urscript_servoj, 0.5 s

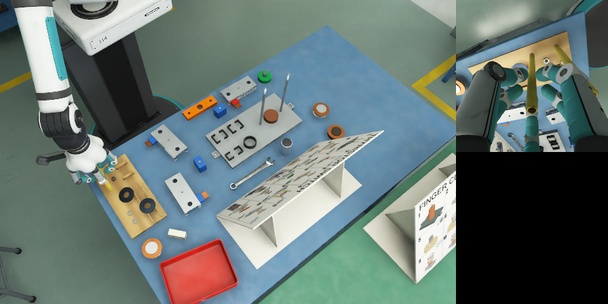R joints 36 31 108 0 40 -137, 471 -300 137, 0 0 -100, -18 98 0, 28, tips 0 -22 146, 21 -7 147, 13 18 147, -13 18 147, -21 -7 147. Torso joints 723. Base. Camera 1035 -326 1025, -36 33 -87, 67 74 0
servoj([0.6314, 0.5453, 1.8920, 0.0014, 0.7047, -2.3845])
rq_move(210)
set_thumb([0.000, -0.022, 0.146])
set_index([0.021, -0.007, 0.147])
set_middle([0.013, 0.018, 0.147])
set_ring([-0.013, 0.018, 0.147])
set_little([-0.021, -0.007, 0.147])
set_torso([0.723])
set_base([0.000, 0.000, 0.0000])

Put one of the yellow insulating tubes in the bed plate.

servoj([0.6313, 0.5457, 1.8911, 0.0013, 0.7051, -2.3843])
rq_move(234)
set_thumb([0.000, -0.013, 0.146])
set_index([0.011, -0.003, 0.147])
set_middle([0.008, 0.010, 0.147])
set_ring([-0.008, 0.011, 0.147])
set_little([-0.012, -0.003, 0.147])
